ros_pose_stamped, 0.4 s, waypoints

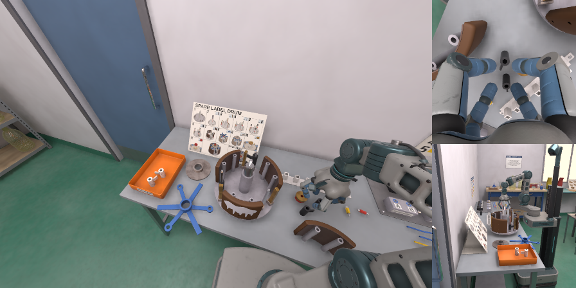R 389 -105 169, -1 1 -100, 99 -15 -1, 40, tips 0 -29 157, 30 0 157, 0 29 157, -29 0 157. Base. Camera 18 186 740, 68 20 -71, 28 -96 0
pose: {position: {x: 0.3894, y: -0.1051, z: 0.1695}, orientation: {x: -0.759, y: -0.651, z: 0.001, w: 0.004}}
gripper: {position: 0.0396}
thumb: {thumb_x: 0.0000, thumb_y: -0.0293, thumb_z: 0.1571}
index: {index_x: 0.0297, index_y: 0.0000, index_z: 0.1569}
middle: {middle_x: 0.0000, middle_y: 0.0293, middle_z: 0.1570}
ring: {ring_x: -0.0293, ring_y: 0.0000, ring_z: 0.1570}
base: {forward: 0.0000, left: 0.0000, turn_left: 0.000}

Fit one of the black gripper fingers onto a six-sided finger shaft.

pose: {position: {x: 0.3993, y: -0.1191, z: 0.0879}, orientation: {x: -0.784, y: -0.620, z: 0.003, w: 0.001}}
gripper: {position: 0.0395}
thumb: {thumb_x: 0.0000, thumb_y: -0.0294, thumb_z: 0.1572}
index: {index_x: 0.0290, index_y: 0.0000, index_z: 0.1569}
middle: {middle_x: 0.0000, middle_y: 0.0290, middle_z: 0.1567}
ring: {ring_x: -0.0298, ring_y: 0.0000, ring_z: 0.1569}
